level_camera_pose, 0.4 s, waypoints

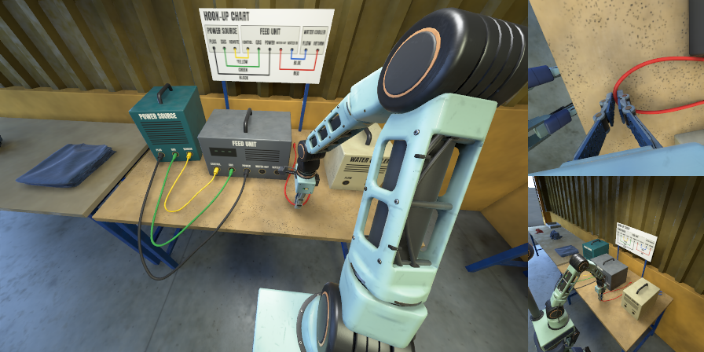R 143 612 427, 0 100 0, 6 0 100, 9. Base. Camera 662, 0 72 69, 100 0 0
R536653357500600500506500600009 B500500500

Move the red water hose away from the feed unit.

R541616360500600500509500600000
